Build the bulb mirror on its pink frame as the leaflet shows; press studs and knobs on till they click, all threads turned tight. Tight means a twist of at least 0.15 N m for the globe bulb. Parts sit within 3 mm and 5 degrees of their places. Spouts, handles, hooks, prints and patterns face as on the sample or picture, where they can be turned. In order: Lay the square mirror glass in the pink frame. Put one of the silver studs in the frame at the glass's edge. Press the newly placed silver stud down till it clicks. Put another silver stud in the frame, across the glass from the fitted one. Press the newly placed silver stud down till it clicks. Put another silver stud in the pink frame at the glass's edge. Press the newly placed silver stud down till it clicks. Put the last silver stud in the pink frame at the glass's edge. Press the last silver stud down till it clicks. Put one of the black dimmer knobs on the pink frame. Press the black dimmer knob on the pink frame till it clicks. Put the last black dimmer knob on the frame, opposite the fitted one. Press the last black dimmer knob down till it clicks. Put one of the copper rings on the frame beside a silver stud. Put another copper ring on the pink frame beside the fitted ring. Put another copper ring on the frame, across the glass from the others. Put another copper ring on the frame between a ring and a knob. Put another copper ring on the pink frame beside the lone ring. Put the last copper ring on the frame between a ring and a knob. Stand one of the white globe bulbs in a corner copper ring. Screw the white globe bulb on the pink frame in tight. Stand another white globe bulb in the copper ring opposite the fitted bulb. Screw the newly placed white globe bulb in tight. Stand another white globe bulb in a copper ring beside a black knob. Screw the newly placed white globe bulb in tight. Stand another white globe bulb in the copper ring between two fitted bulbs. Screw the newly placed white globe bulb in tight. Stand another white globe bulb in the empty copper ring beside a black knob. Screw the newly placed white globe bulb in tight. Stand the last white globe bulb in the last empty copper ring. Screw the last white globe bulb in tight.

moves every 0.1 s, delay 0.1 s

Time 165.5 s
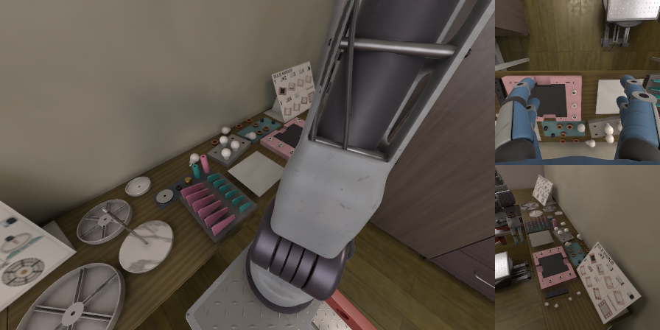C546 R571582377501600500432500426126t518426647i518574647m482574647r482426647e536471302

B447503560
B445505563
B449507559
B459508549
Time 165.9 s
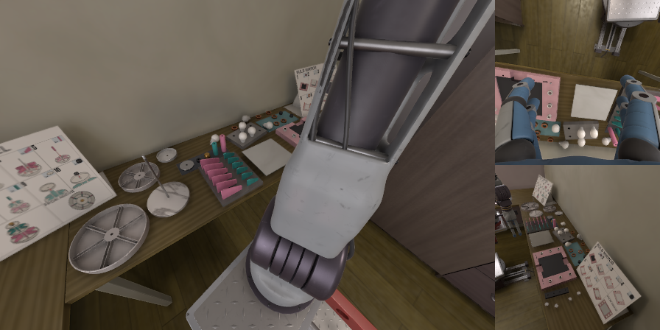C545 R570583373501600500433500426126t518426647i518574647m482574647r482426647e534473298

B472507534
B488504516
hold
hold
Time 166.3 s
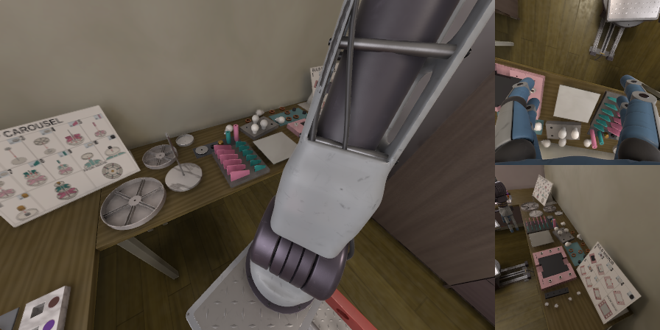C545 R574580381501600500430500429126t518426647i518574647m482574647r482426647e536469308

hold
hold
hold
R499502500501508501500t500503500i500498500m500498500r500502500
R498505501502517502500t500506500i500494500m500494500r500506500
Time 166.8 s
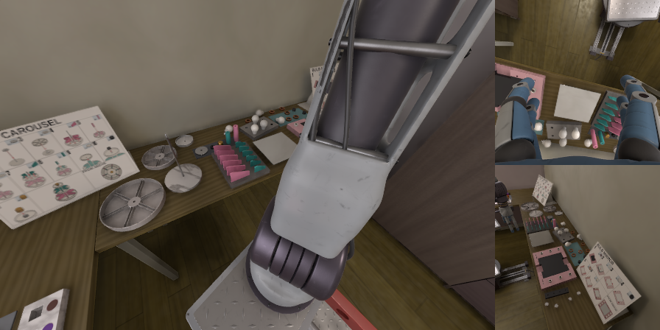C546 R574584377501600500428500431126t518426647i518574647m482574647r482426647e535473304

R497509501503526503500t500509500i500491500m500491500r500509500
R497511501504534504500t500510500i500489500m500489500r500510500
R496511502504537504500t500509500i500489500m500489500r500511500
R496511502504538505500t500507500i500489500m500489500r500511500
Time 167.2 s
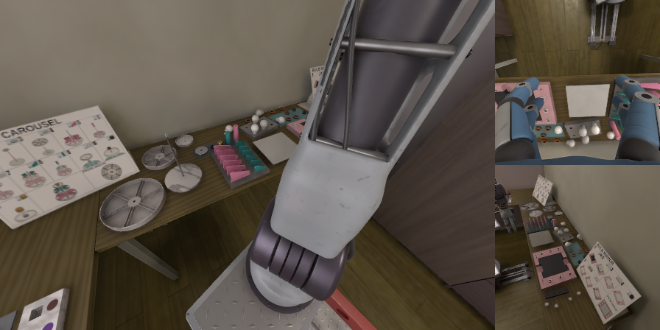C546 R573588377497600506405499467109t518437647i518563647m482563647r482437647e536473304

R496512502503538507500t500505500i500489500m500489500r500511500
R496512501503538508500t500505500i500489500m500489500r500511500
R496512502503538508500t500506500i500489500m500489500r500511500
R496511501502537509500t500507500i500489500m500489500r500511500
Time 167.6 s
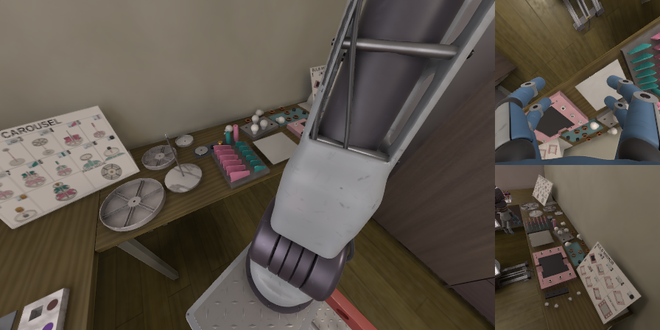C546 R571593378493599514404489524089t518445647i518550647m482550647r482450647e537474304

R495512501501537510500t500508500i500489500m500489500r500511500
R495512501501537510500t500509500i500489500m500489500r500511500
R496512502501537511500t500509500i500488500m500488500r500512500
R496512502500537512500t500509500i500488500m500488500r500512500
